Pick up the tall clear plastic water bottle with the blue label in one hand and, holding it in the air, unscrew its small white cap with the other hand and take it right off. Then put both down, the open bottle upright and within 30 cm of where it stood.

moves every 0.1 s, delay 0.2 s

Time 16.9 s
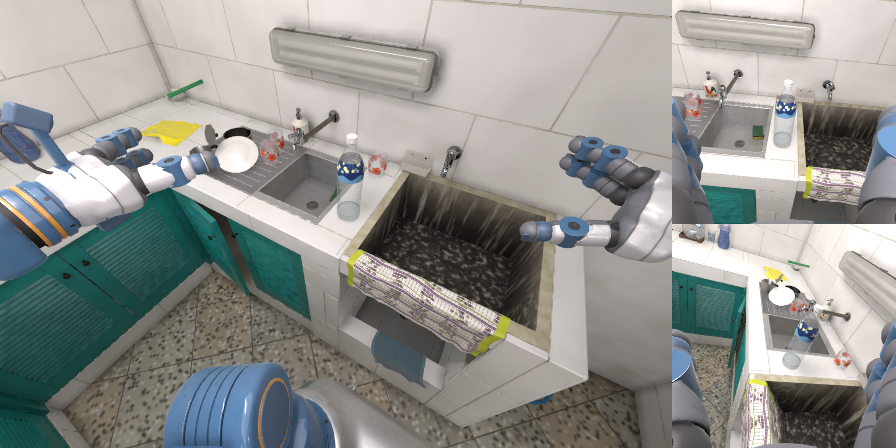C547 R571554314427511568564473572115t500428616i515570617m485570617e575523213 L446547324548507587587486453114t500572616i515429617m485429617e446546204

hold
R499500501499500500500 L501502503
R498500503497501501500 L503506507500501500500
R495501506493502501500 L507512515501502500500
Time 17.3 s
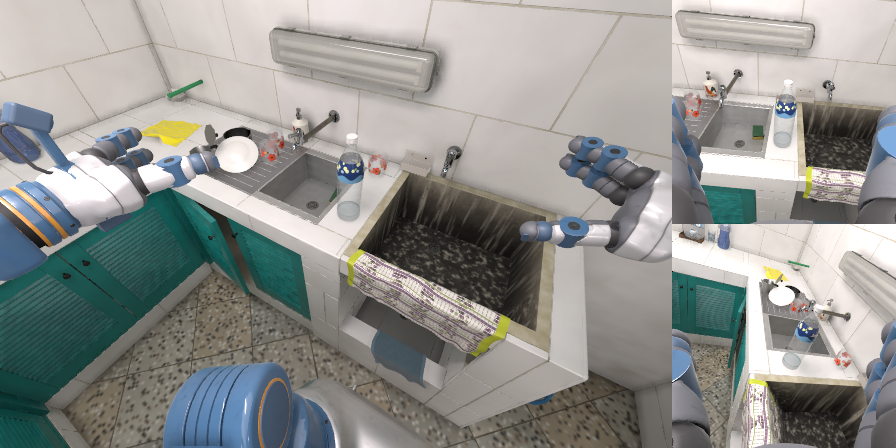C547 R571554314427511568564473572115t500428616i515570617m485570617e575523213 L446547324548507587587486453114t500572616i515429617m485429617e446546204

R491502509490503502500 L510519525501503500500
R489502512487505503500 L513526532501504501500
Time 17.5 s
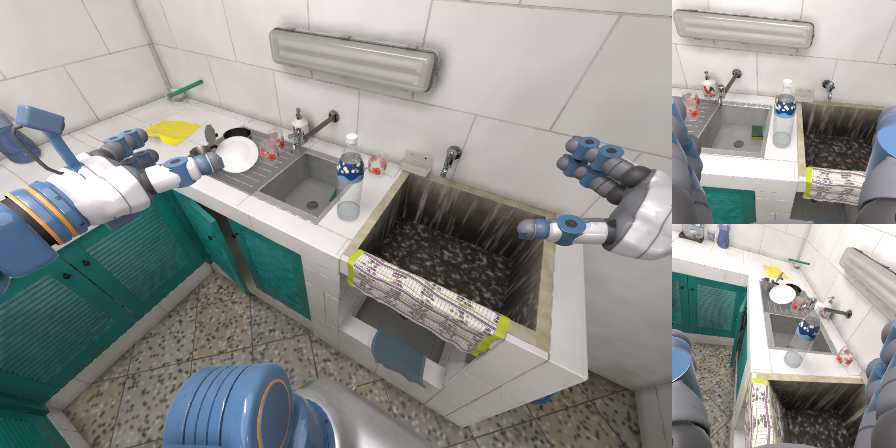C547 R570554315428513568565477573115t500428616i515570617m485570617e574523214 L447549327549507587587487452114t500572616i515429617m485429617e444546205

R487503514485506503500 L516530536502505501500
R487503514484506503500 L517531538502505500500
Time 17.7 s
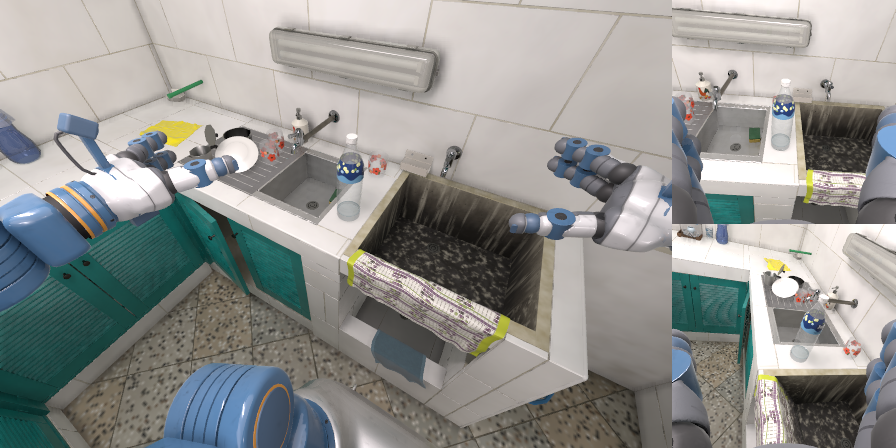C547 R568555317429517569567484573115t500428616i515570617m485570617e574523214 L449553333551506586585487450114t500572616i515429617m485429617e437546209

R487503514484506503500 L517532539502505500500
R487503515485507504500 L517532539502505501500
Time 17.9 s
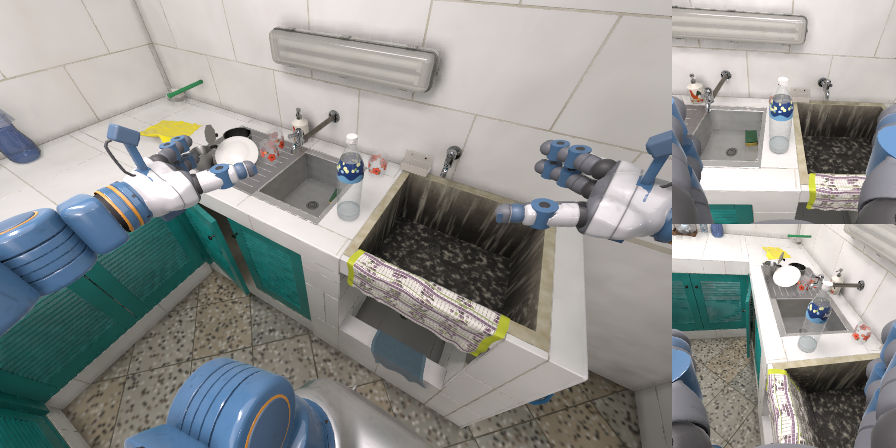C547 R565555321432524569570494571115t500428616i515570617m485570617e573522214 L453560341555505583583489446114t500572616i515429617m485429617e425547216

R487503515485508504500 L518531539501505501500
R487503514484508503500 L517531539501505501500
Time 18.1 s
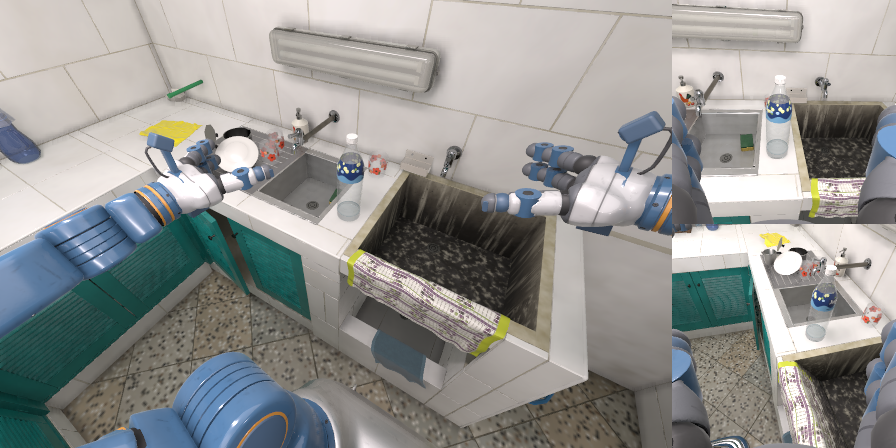C547 R562556324435531569574505567115t500428616i515570617m485570617e573522215 L457567350558504581581490442114t500572616i515429617m485429617e411552228

R487503514484508503500 L517532539502505501500
R487503514485509503500 L517532539501505501500
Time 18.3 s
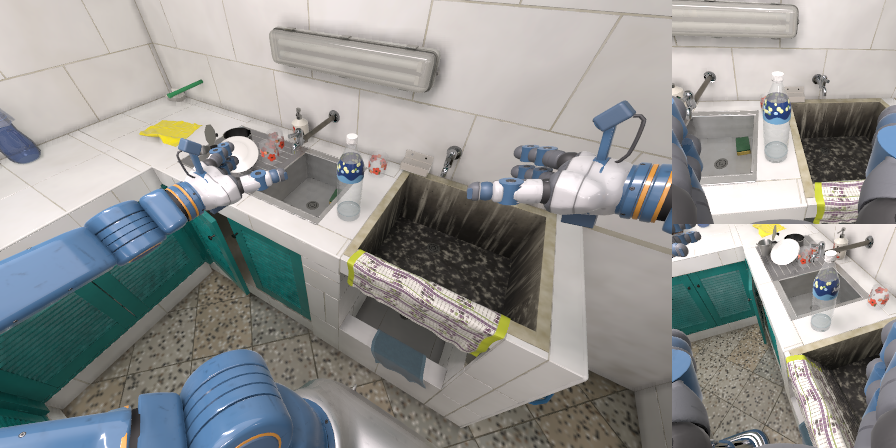C547 R559557327438537569578515561115t500428616i515570617m485570617e573522216 L461574358562503579578491439114t500572616i515429617m485429617e399560242

R487503515486510503500 L518533539501505501500
R488503514486511504500 L518532539501505501500
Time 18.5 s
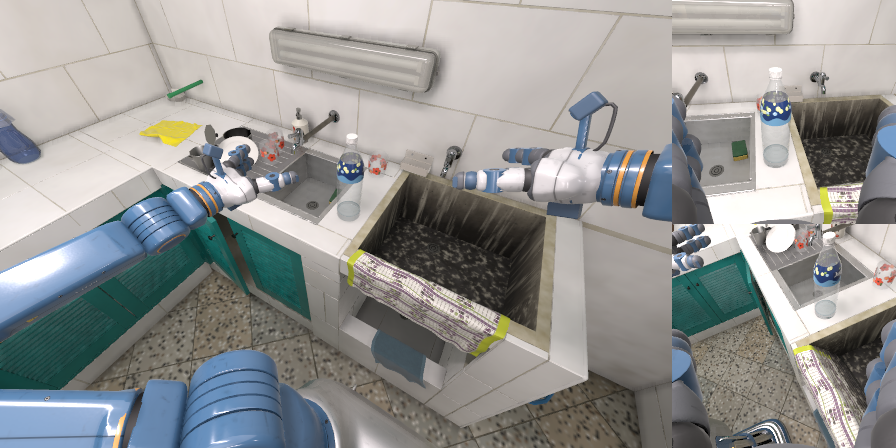C547 R557557330442544568581523554115t500428616i515570617m485570617e573522218 L465581367565502576576492435114t500572616i515429617m485429617e390573257

R488503514486511504500 L517532540501505501500
R487504514486511503500 L516532539502504501500
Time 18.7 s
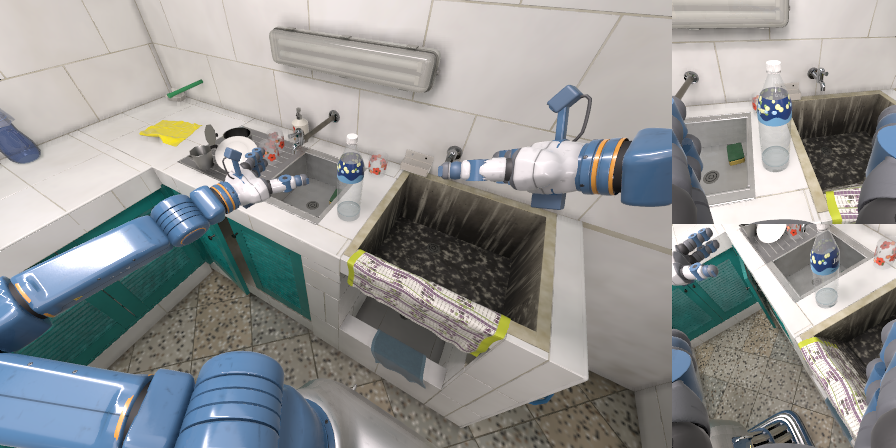C547 R554558334446550568584531545115t500428616i515570617m485570617e573522220 L470589375568502573573493432114t500572616i515429617m485429617e387584270

R487503514487511503500 L517532539502504500500
R487502514488512503500 L516532540501505500500e517501547
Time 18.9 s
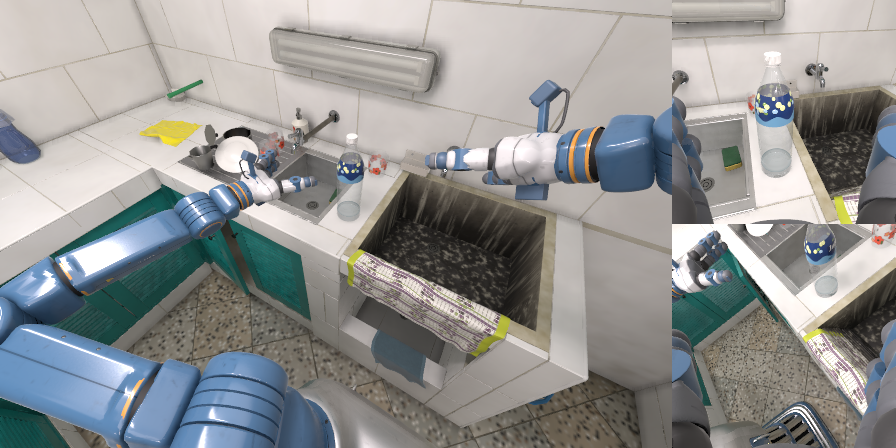C547 R551559337450556566586537534115t500428616i515570617m485570617e572522223 L473596384571502570570495429114t500572616i515429617m485429617e388588282

R487503514488512503500 L516532539501505501500e521495546
R488503514488513503500 L517533536502505501500e522504543
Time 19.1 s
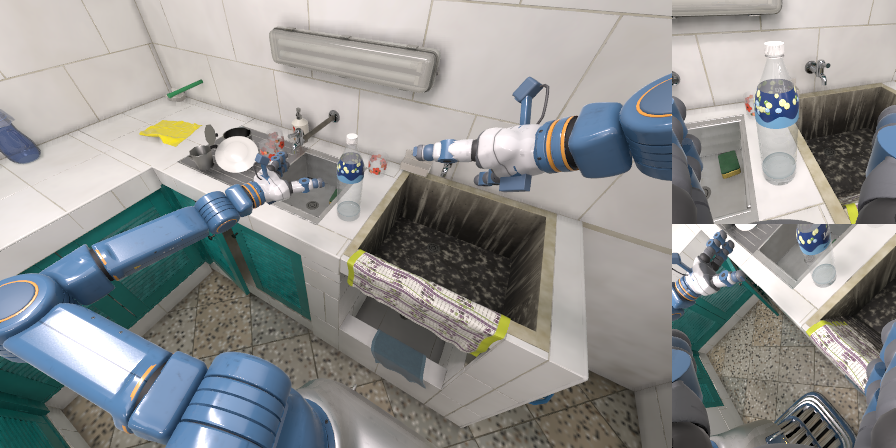C547 R548560340454561565588542523115t500428616i515570617m485570617e572522227 L478603393574501567567496426114t500572616i515429617m485429617e391592292

R487503514488513502500 L517535533502505500500e523512540
R487503514489513502500 L516535527501504501500
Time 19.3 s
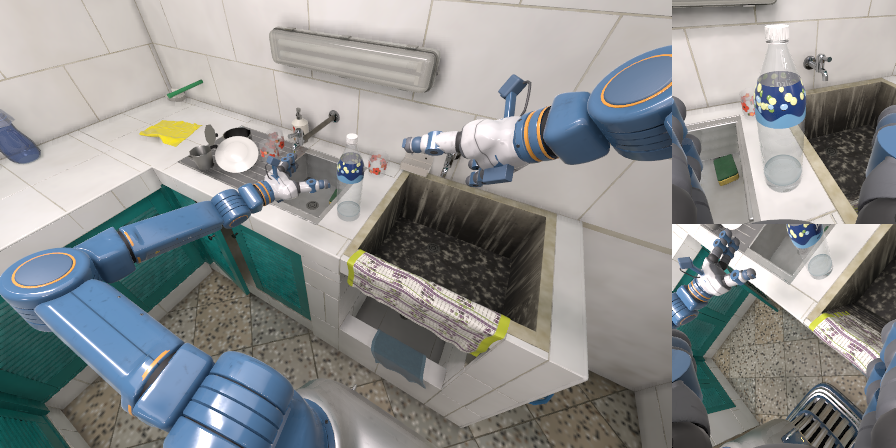C547 R545560343459566563588546510115t500428616i515570617m485570617e570522231 L481610401577501564564498423114t500572616i515429617m485429617e395591303

R489503512490512502500 L515535520501503501500
R492502508492509502500 L512528512501503501500
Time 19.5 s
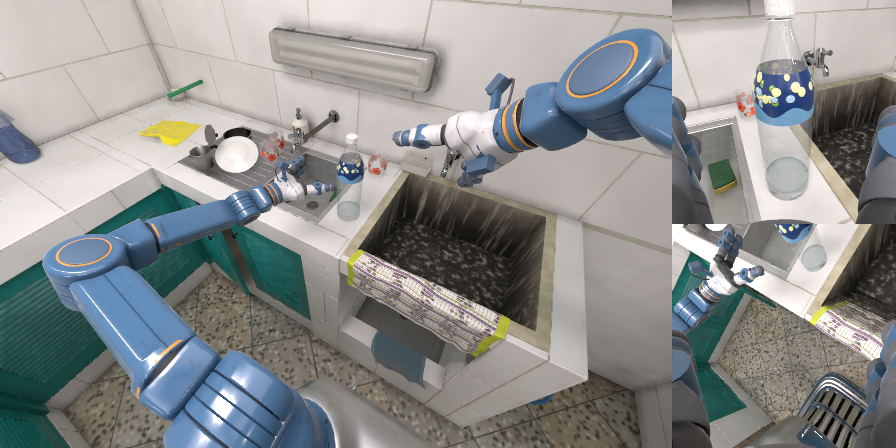C547 R542561347464571560588547498115t500428616i515570617m485570617e568522235 L485618408579500561561499421114t500572616i515429617m485429617e401593312

R494501505495506501500 L508519507
R497500503 L504510503500501500500
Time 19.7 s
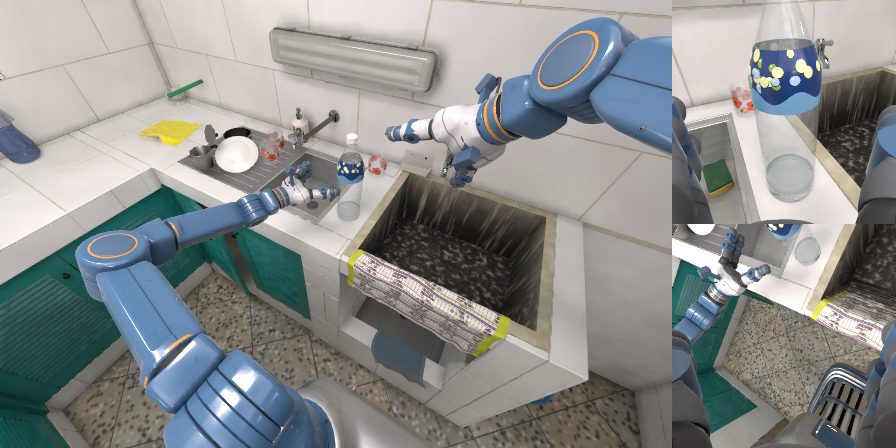C547 R540562349468575558587548487115t500428616i515570617m485570617e565522239 L489626412581500559559500419114t500572616i515429617m485429617e405598318

hold
hold
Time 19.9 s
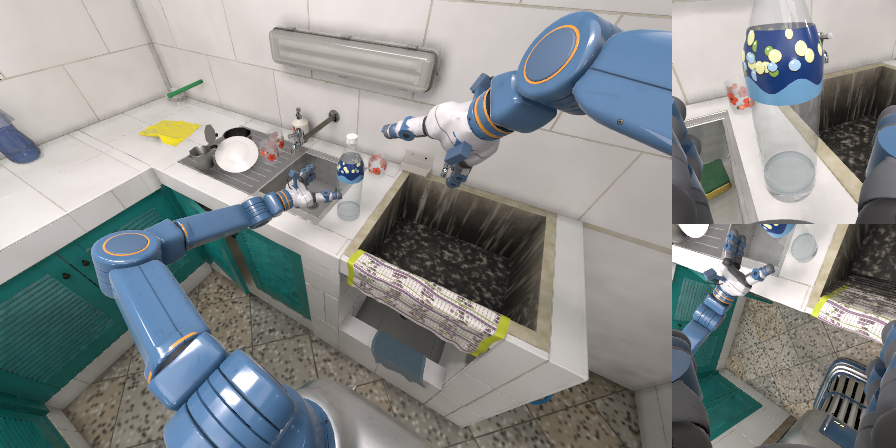C547 R539562350469576557586548482115t500428616i515570617m485570617e563523242 L490629414582500558558500418114t500572616i515429617m485429617e407600320

hold
hold
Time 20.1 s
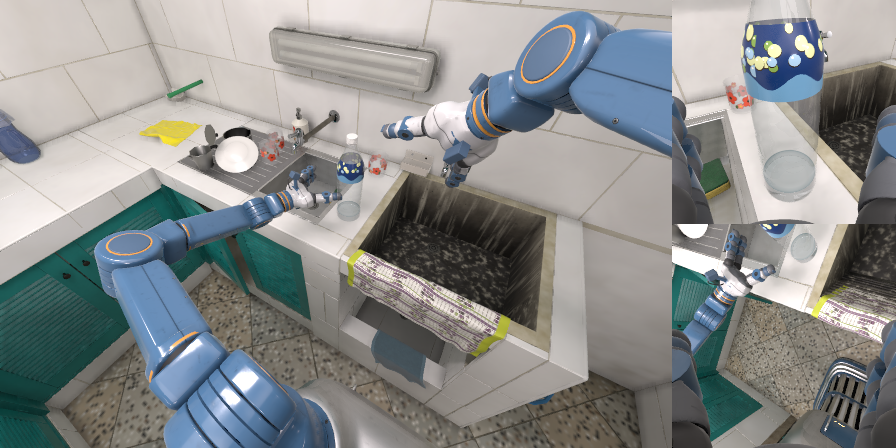C547 R539562351470576557586548482115t500428616i515570617m485570617e563523243 L490630414582500558558500418114t500572616i515429617m485429617e408601321

hold
hold
L500499499
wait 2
L500499500i500501500m500501500
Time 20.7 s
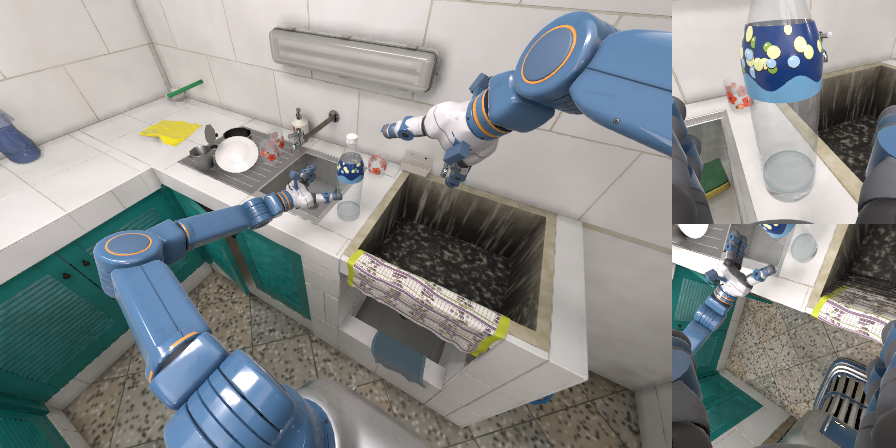C547 R539562351469576557586548482115t500428616i515570617m485570617e563523242 L490629414582500558558500418114t500572616i515429617m485429617e408601321

L503499503t500495500i500505500m500505500
L508500506
L516501511t500495500i500505500m500505500
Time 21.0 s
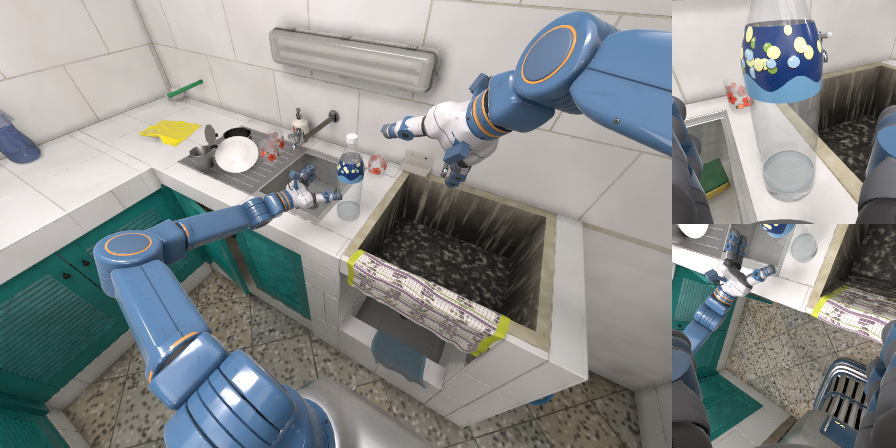C547 R539562350469576557586548482115t500428616i515570617m485570617e563523242 L490629414582500558558500418114t500572616i515430617m485430617e408601321

L522500516t500496500i500504500m500504500
L528500519t500496500i500504500m500504500
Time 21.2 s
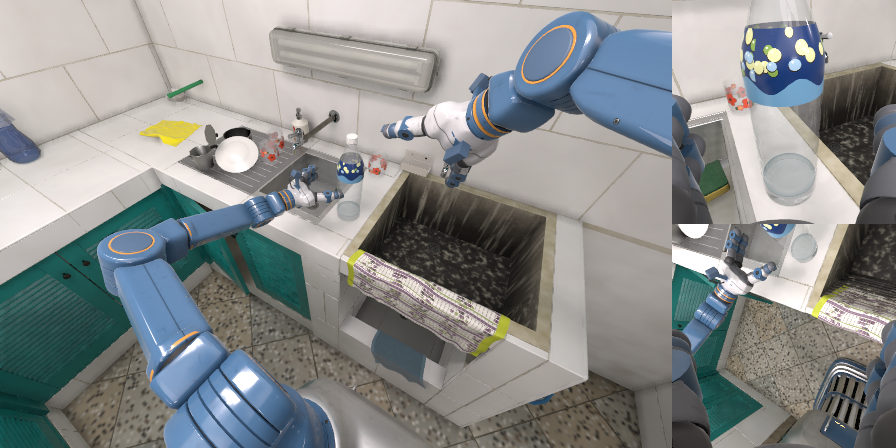C547 R539562351469576557586548482115t500428616i515570617m485570617e563523242 L492629415582500558558500418112t500568616i515433618m485433618e409601322

L530500521t500496500i500504500m500504500
L528500520t500496500i500504500m500504500
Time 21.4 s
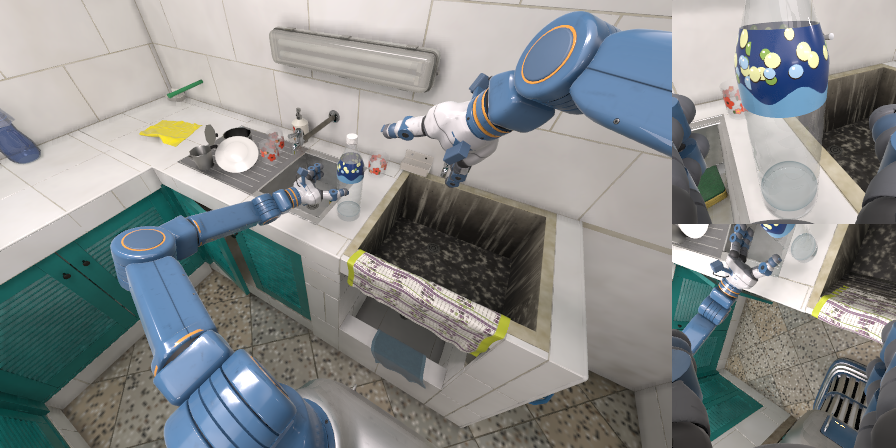C547 R539562350469576557586548482115t500428616i515570617m485570617e563523242 L497629418582500558558500418107t500566616i515436618m485436618e413603326

L524500518t500496500i500504500m500504500e524502516
L519500514t500496500i500504500m500504500e521501514
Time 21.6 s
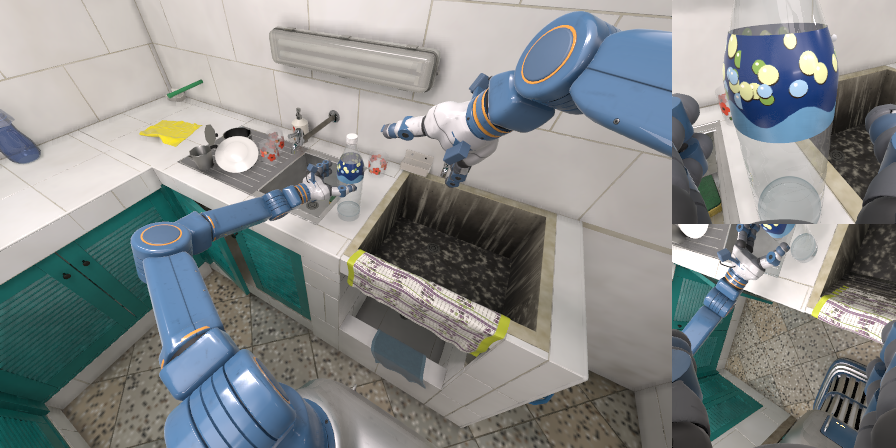C547 R539562350469576557586548482115t500428616i515570617m485570617e563523242 L503629423582500557557500418102t500564616i515438618m485438618e419605331

L515499510t500496500i500504500m500504500e516502510
L510499506t500496500i500504500m500504500e511501507
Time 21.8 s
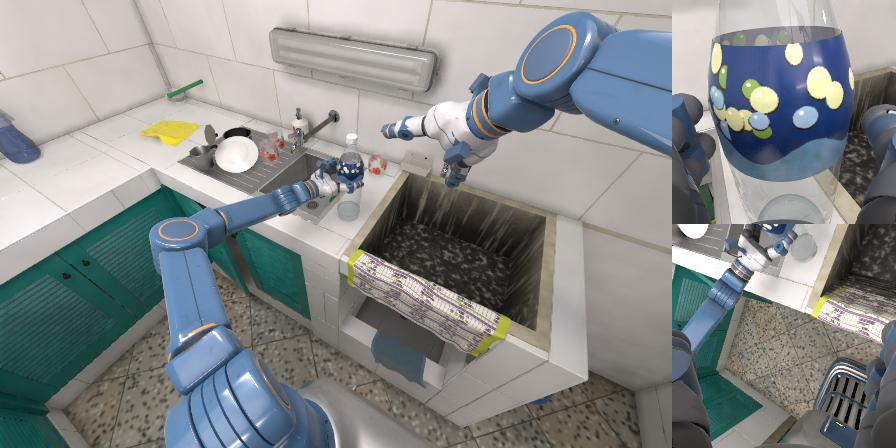C547 R539562350469576557586548482115t500428616i515570617m485570617e563523242 L509630427582500558558500418098t500561616i515440618m485441618e424605334

R499499499 L505499504t500496500i500504500m500504500
Lt500496500i500504500m500504500
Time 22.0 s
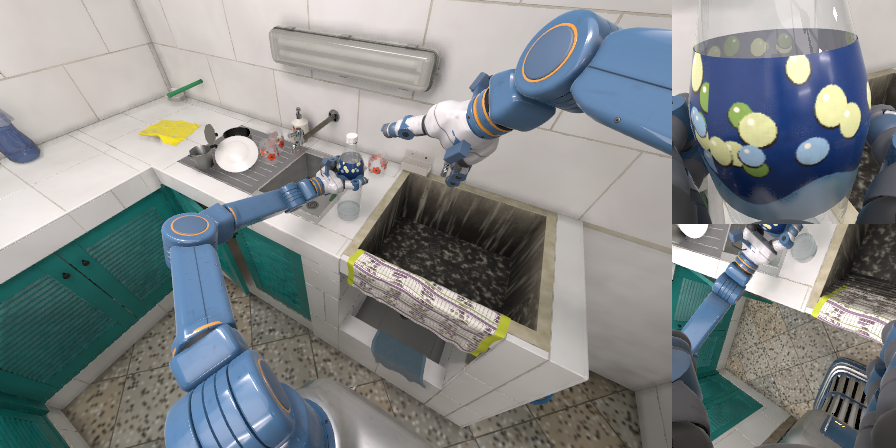C547 R539562350469576557586548482115t500428616i515570617m485570617e563523242 L513629430582500558558500418094t500559616i515443618m485443618e428605337

L500499500t500496500i500504500m500504500
Lt500496500i500504500m500504500
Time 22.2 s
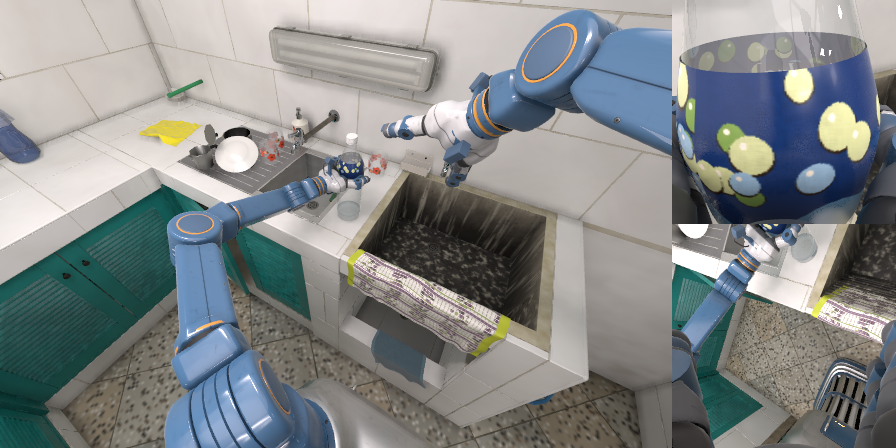C547 R539562350469576557586548482115t500428616i515570617m485570617e563523242 L514629431582500558558500418089t500557616i515445618m485445618e429605338

Lt500496500i500504500m500504500
Lt500496500i500504500m500504500
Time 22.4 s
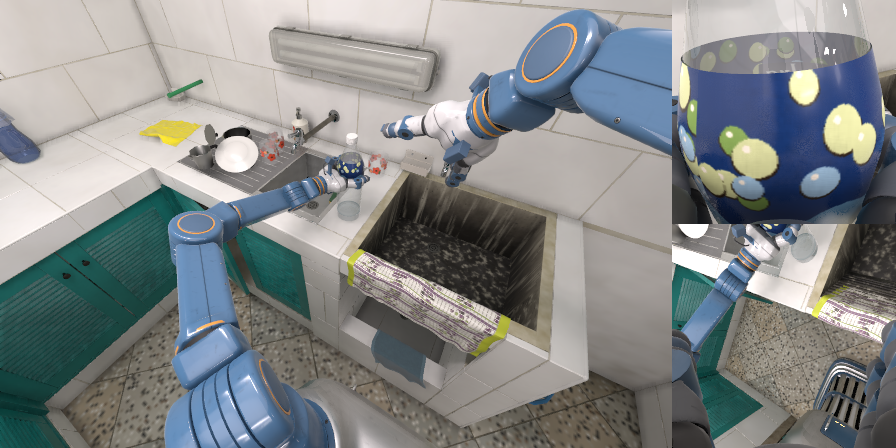C547 R539562350469576557586548482115t500428616i515570617m485570617e563523242 L514629431582500558558500418085t500555616i515447618m485447618e430605338

Lt500496500i500504500m500504500
Lt500501500i500504500m500504500
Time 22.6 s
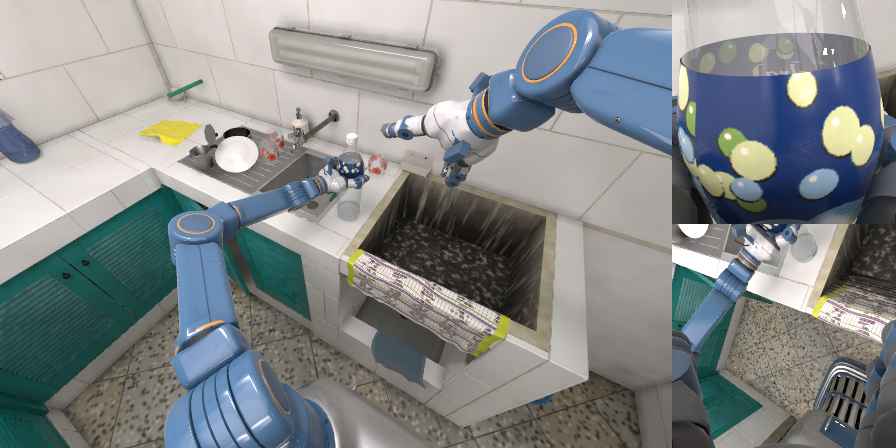C547 R539562350469576557586548482115t500428616i515570617m485570617e563523242 L514629431582500558558500418081t500553616i515449618m485449618e430605338

Lt500498500i500502500m500502500
Lt500491500i500506500m500506500
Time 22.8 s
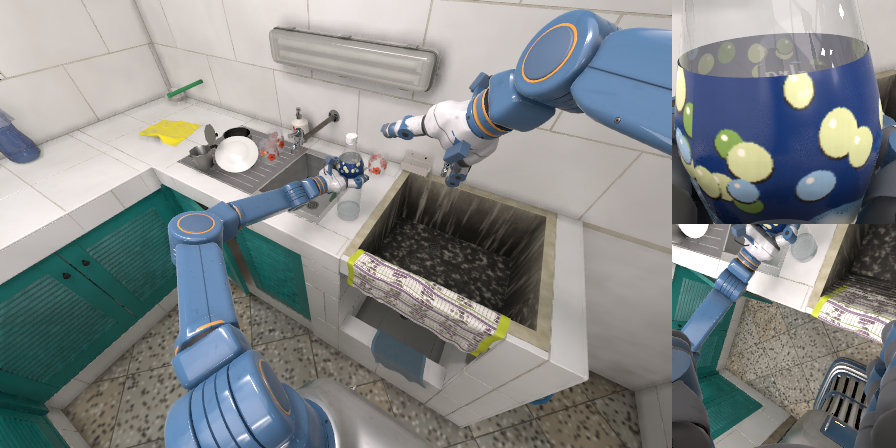C547 R539562350469576557586548482115t500428616i515570617m485570617e563523242 L514629431582500558558500418078t500551616i515450618m485450618e430605338

Lt500484498i500511499m500511499
Lt500483498i500513499m500513499
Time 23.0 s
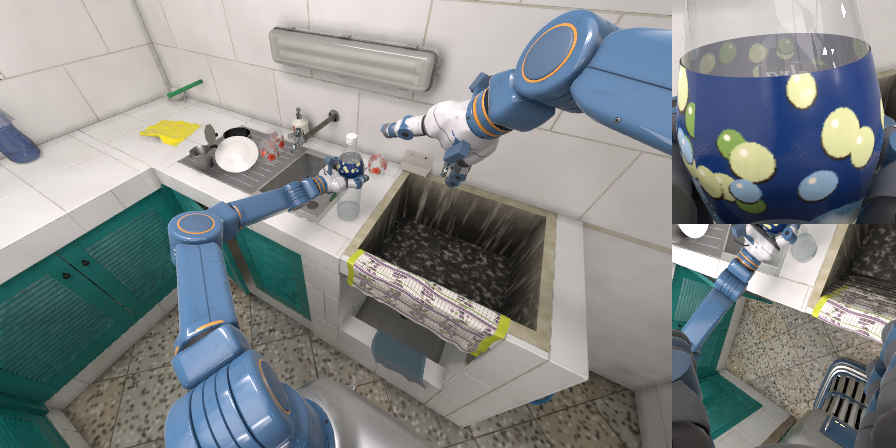C547 R539562350469576557586548482115t500428616i515570617m485570617e563523242 L514629431582500558558500418077t500552616i515451618m485451618e430605338

Lt500483497i500515498m500515498
Lt500484497i500516498m500516498
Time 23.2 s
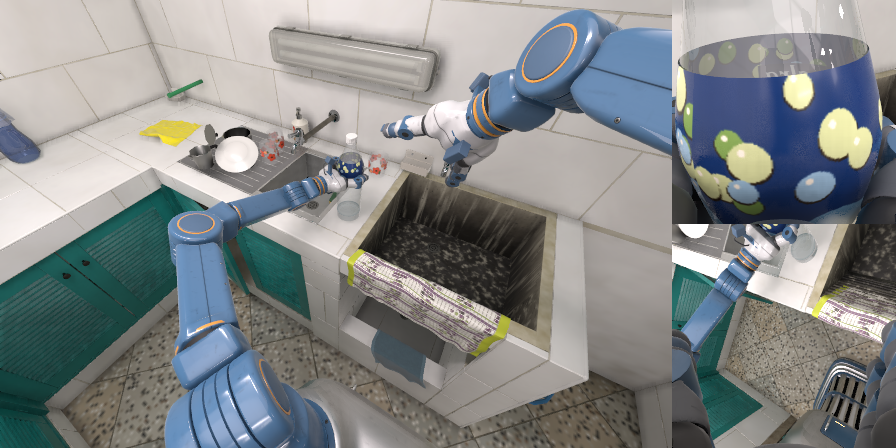C547 R539562350469576557586548482115t500428616i515570617m485570617e563523242 L514629431582500558558500418073t500548616i515452618m485452618e430605338

Lt500484497
hold
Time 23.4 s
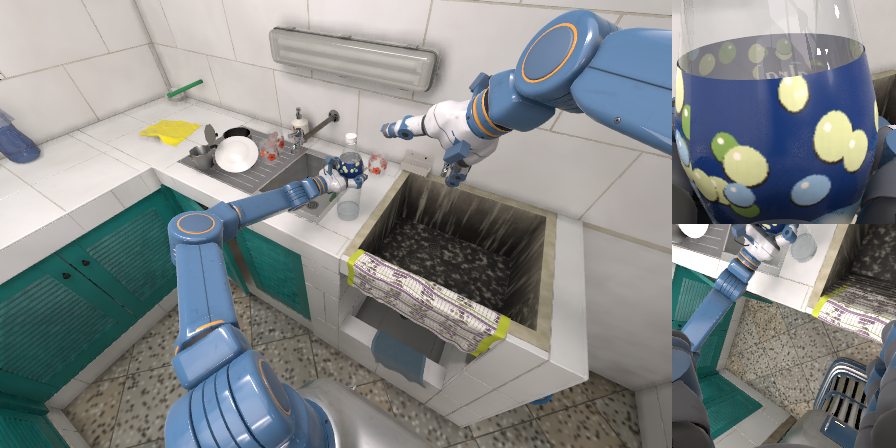C547 R539562350469576557586548482115t500428616i515570617m485570617e563523242 L514629431582500558558500418070t500546616i515454617m485454617e430605338

hold
hold
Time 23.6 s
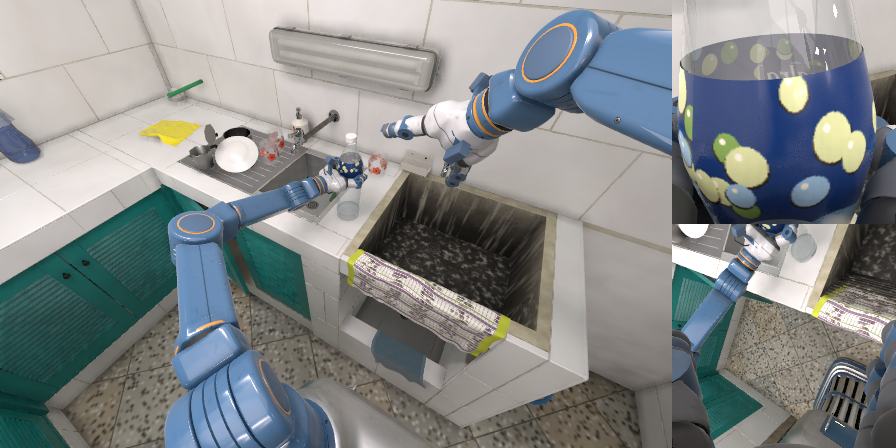C547 R539562350469576557586548482115t500428616i515570617m485570617e563523242 L514629431582500558558500418067t500545615i515455617m485455617e430605338

R499501501499502500500t500501500i500497500m500497500 L500495498
R498502502498504501500t500508500i500492500m500492500 L501490496
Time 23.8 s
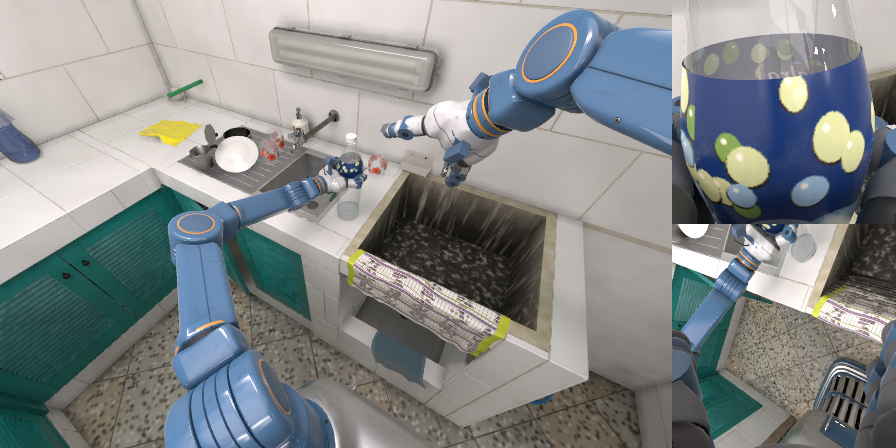C547 R539562350469576557586548482115t500428616i515570617m485570617e563523242 L514629431582500558558500418066t500545615i515456617m485456617e430605338

R495503503496505501500t500512500i500488500m500488500 L502483492501501500500
R494504505494507500500t500511499i500489499m500489499 L503478487502502501500t500483497i500514498m500514498
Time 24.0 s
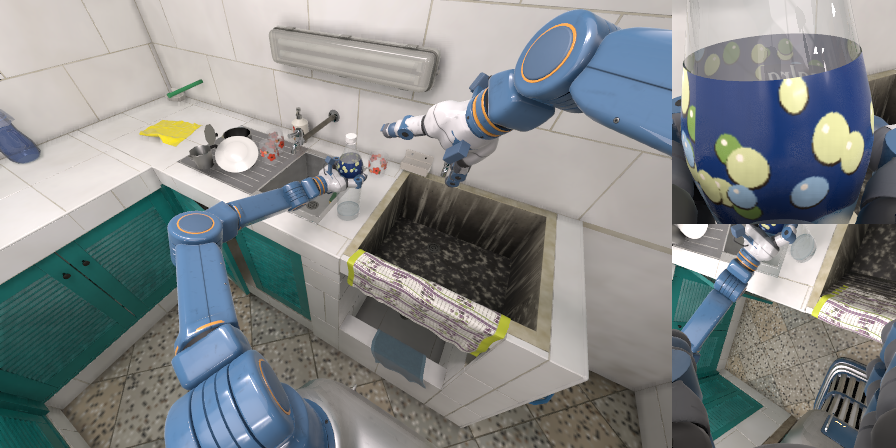C547 R539562351470577557586548481115t500429616i515570618m485570618e563523243 L514629430582500558558500418065t500545615i515456617m485456617e429605337

R493506507494510500500t500510499i500490499m500490499 L505478477505505502500
R491507507493511501500t500511500i500489500m500489500 L507482469507507502500
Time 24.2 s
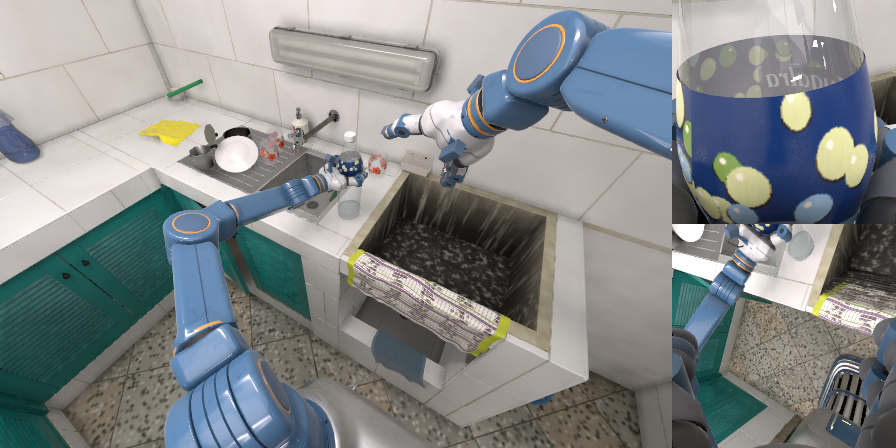C547 R538563351471578556584548476106t500435617i515563618m485563618e561523244 L514625429582500557557500418064t500544615i515457617m485457617e428603337

R490507507493512501500t500512500i500488499m500488499 L510486461508509503500
R491507507493512501500t500512498i500488497m500488497 L511489457510511503500
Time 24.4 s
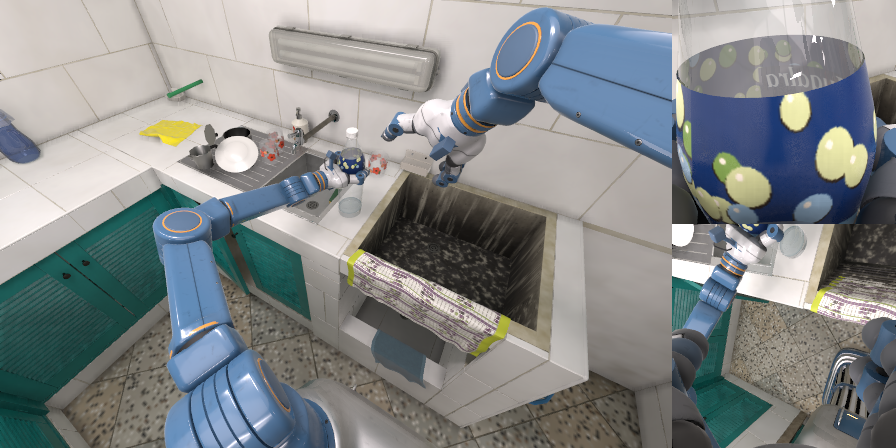C547 R536564353475581554582547468093t500441616i515557617m485557617e559523247 L515621424584499555555504416063t500543615i515457617m484457617e425601335

R492507507494512500500t500511495i500489495m500489495 L511491455511512503500
R492507508494512500500t500504500i500496500m500496500 L512492455510512504500e490489492
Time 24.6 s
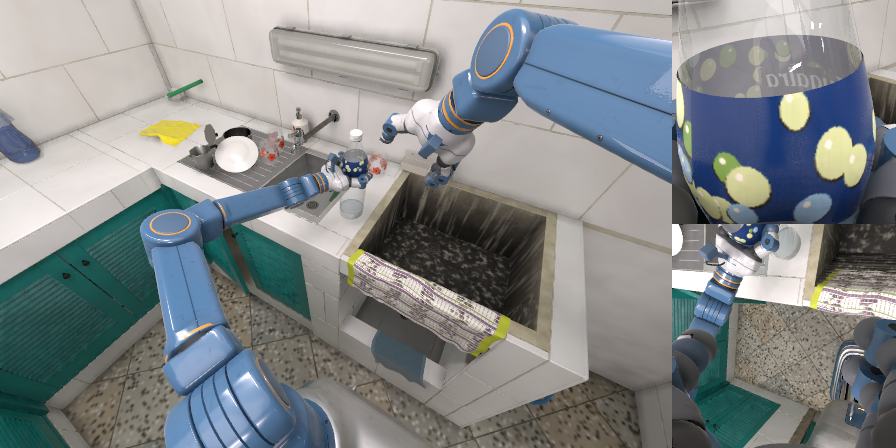C547 R534566355479583551578545458081t500447616i515551617m485551617e556524250 L518618416587498549549510413063t500543615i515457617m484458617e421599333

R490507508494512500500t500512498i500490498m500490498 L512492455510512504500e491486492
R491507508494512500500t500503498i500498499m500498499 L511492455511512503500e494487494
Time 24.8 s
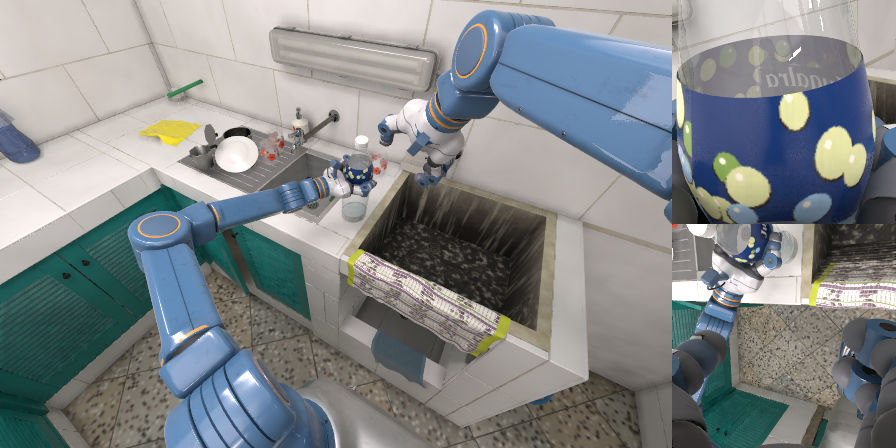C547 R533567357484586549574543448066t500454615i515543615m485543615e552525254 L520616406591496541541519411063t500543615i515457617m484458617e418598330

R493507507495511500500t500509497i500493498m500493498 L510493459510511503500
R493505506496510500500t500497499i500501499m500501499 L509493465508509503500
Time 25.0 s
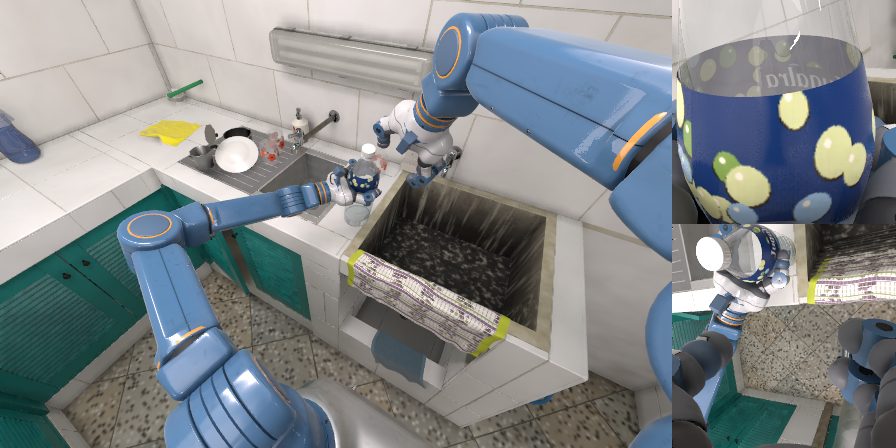C547 R530569359488588546568541440061t500457614i515541615m485541615e549526257 L523614396594496533532527409063t500543615i515457617m484458617e416596328

R495504504497507500500t500502499i500498499m500498499 L507495474506507502500
R497502502498504500500t500496499i500503499m500503499 L504496484504504501500
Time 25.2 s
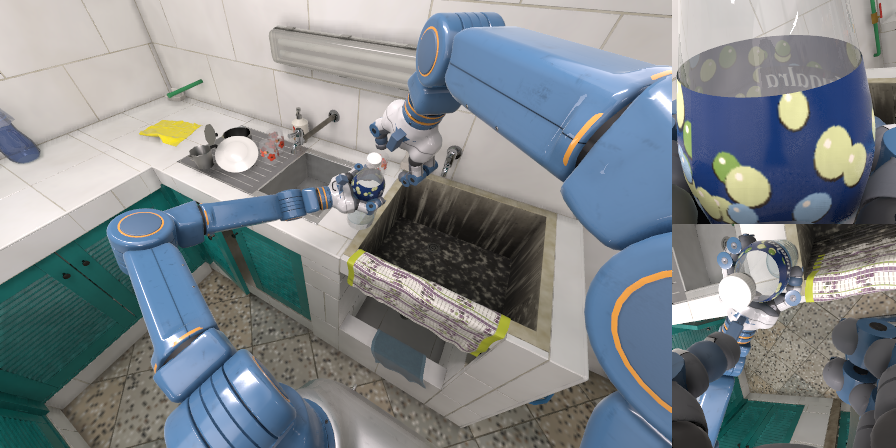C547 R529570360492590543563538432054t500461612i515538614m485538614e546528261 L525613387597496524524535409063t500543615i514457617m484458617e414593327

Rt500498499 L502498493502502501500
R500500500 L501499498
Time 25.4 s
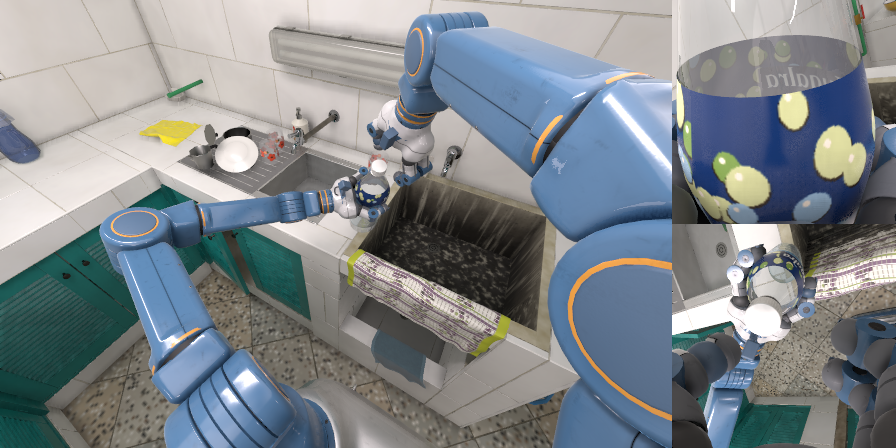C547 R528571361494591541559536428053t500461612i515537613m485537613e543530263 L526611381598497519519539410063t500543615i514457617m484458617e414592326

hold
Lt500484497i502514498m502514498
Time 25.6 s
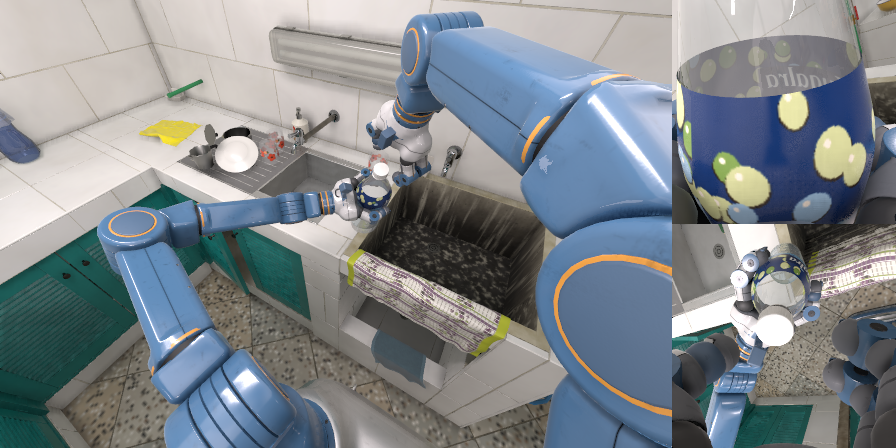C547 R527572362495591540557536426055t500460611i515538613m485538613e543530264 L527611379598497518517541410063t500543615i514457617m484458617e413591326

R499501500500501500500t500502498i500497498m500497498
R498505502500503500500t500505497i500495497m500495497
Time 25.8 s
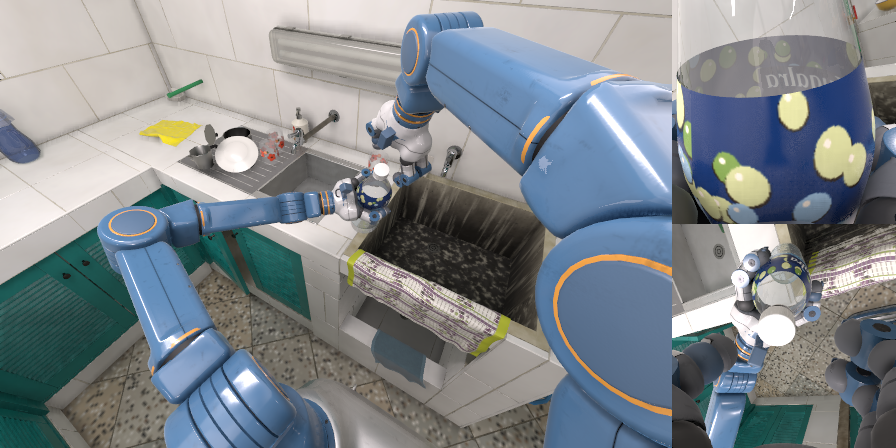C547 R527572362495591540558536426057t500459611i515539612m485539612e543530264 L527611379598497517517541410063t500543615i514457617m484458617e413591326

R496510506500505501500i500495497m500495497
R495515509500506502500t500505498i500495498m500495498
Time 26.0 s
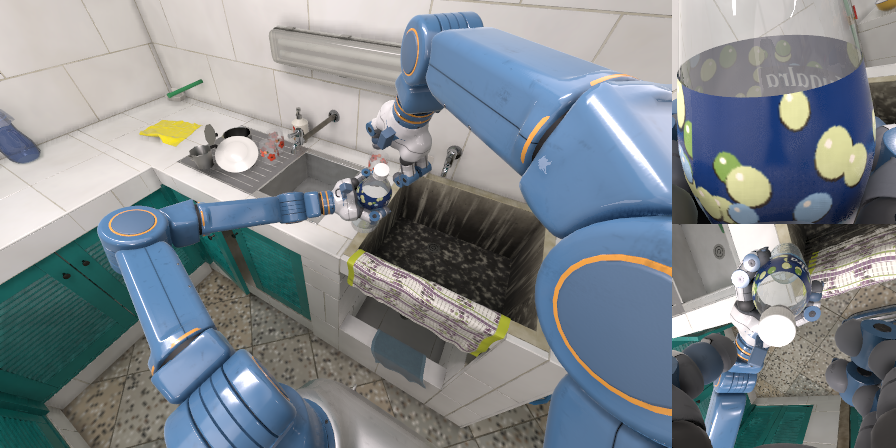C547 R527572362495591540557536426057t500460611i515539612m485539612e542530264 L527611379598497517517541410063t500543615i515458617m484458617e413591326

R495518511500507502500t500505499i500495499m500495499
R496518510500507502500i500495500m500495500
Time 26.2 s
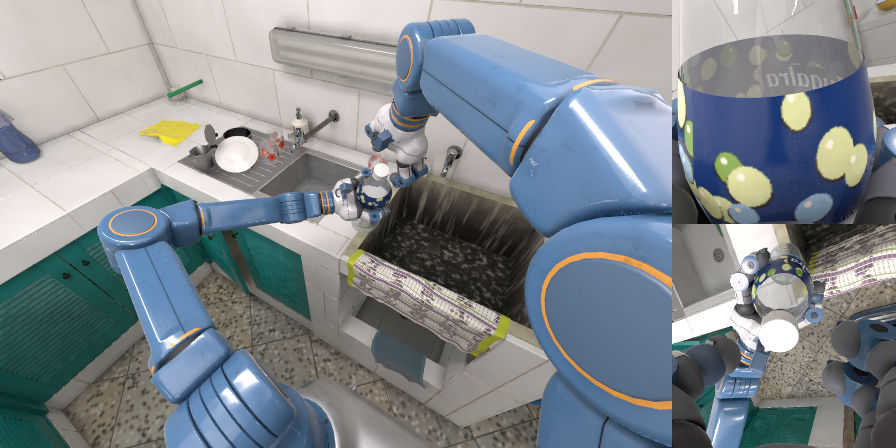C547 R527574363496591540554536424050t500463609i515536610m485536610e541531265 L527611379598497517517541410063t500543616i515458617m485458617e413591326

R497515508500506502500t500505500i500495500m500495500
R499511505500505501500t500505500i500495500m500495500
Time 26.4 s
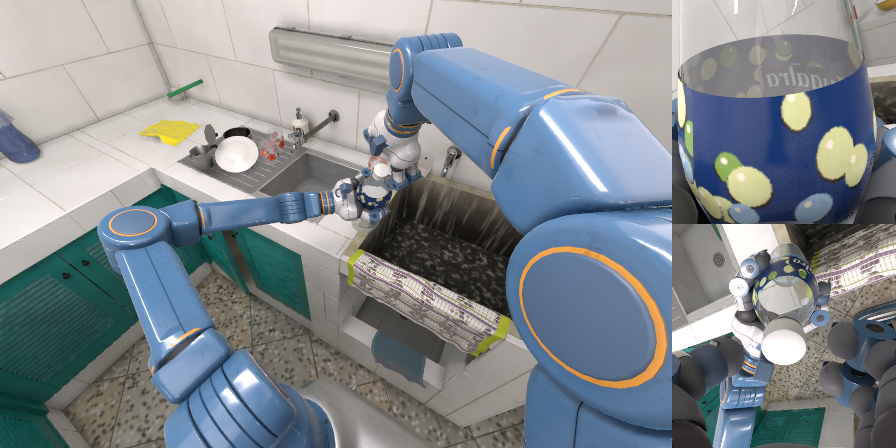C547 R525578366497591540549537421046t500465608i515534609m485534609e540533267 L527611379598497517517541410063t500543616i515458617m485458617e413591326

R500507502t500505500i500495500m500495500
R500503500500501500500t500505500i500495500m500495500
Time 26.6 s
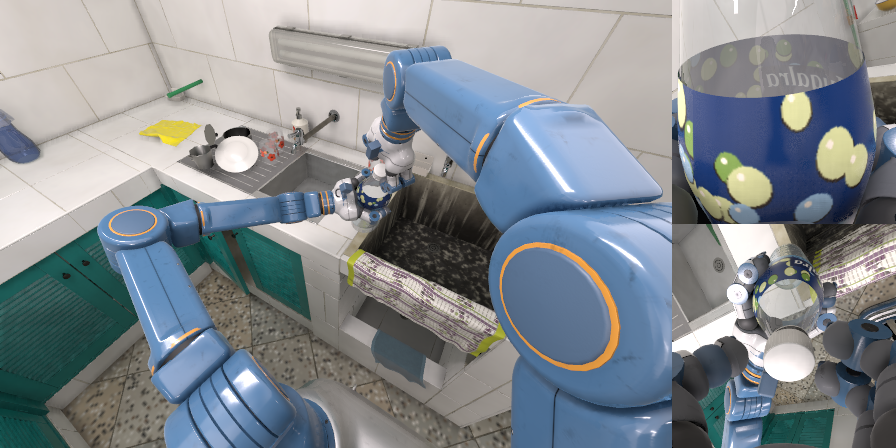C547 R525582368497591540545537419041t500468608i515531609m485531609e539534269 L527611379598497517517541410063t500543616i515458617m485458617e414591326

Rt500505500i500495500m500495500
Rt500505500i500495500m500495500
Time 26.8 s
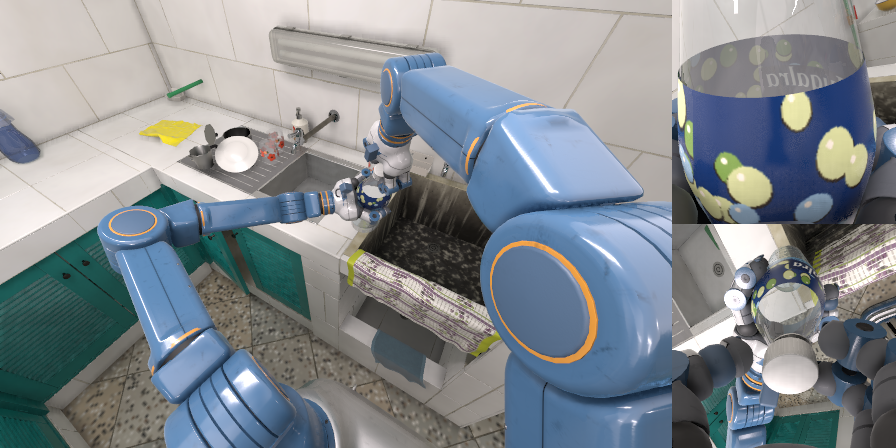C547 R525584368498591540543537418035t500470608i515528609m485528609e538535270 L527611379598497517517541410063t500543616i515458617m485458617e413591326

Rt500505500i500495500m500501500
Rt500505500i500495500
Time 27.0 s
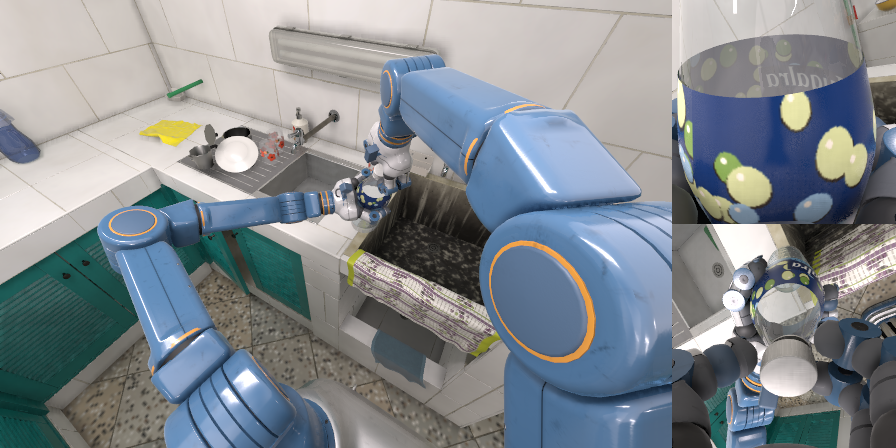C547 R525584368498592540542537417030t500473608i515526609m485526610e538535270 L527611379598497517517540410063t500543616i515458617m485458617e414591326

Rt500500499i500495500
Ri500495500
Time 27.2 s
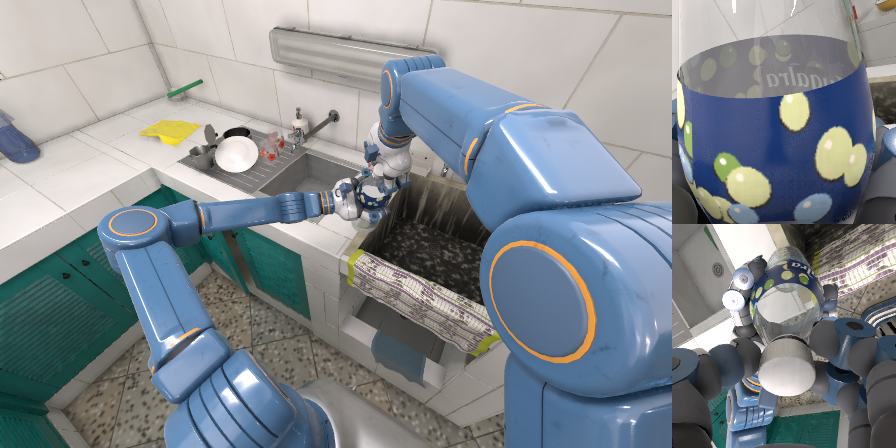C547 R525584368498591540542537417026t500476608i515523609m485525610e538535270 L527611379598497517517540410063t500543616i515458617m485458617e414591326

Rt500500499i500498500m500499500
Rt500509496i500495497m500493497
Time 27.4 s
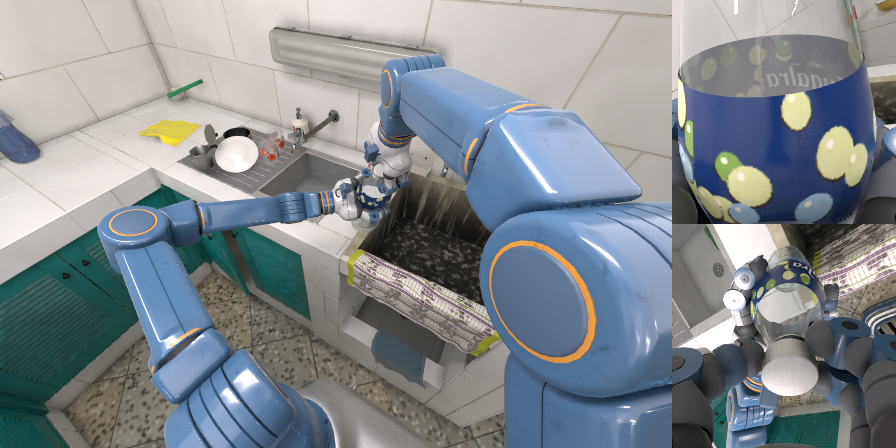C547 R525584368498591540542537418024t500477608i515521610m485527610e538535270 L527611379598497517517541410063t500543616i515458617m485458617e414591326

Rt500514491i500491493m500489494
Rt500513492i500492494m500490495
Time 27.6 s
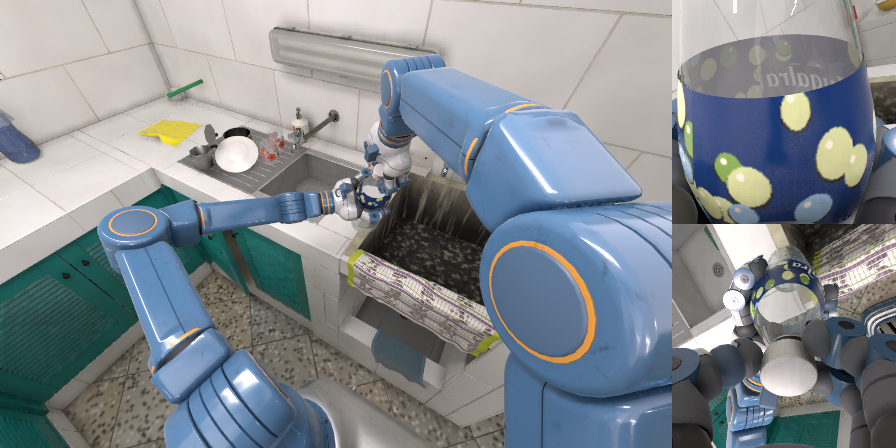C547 R525584368498591540542537417025t500476608i515519610m485527610e538535270 L527611379598497517517540410063t500543616i515458617m485458617e414591326

Rt500512492i499491494m501489494
Ri498493496m502488494
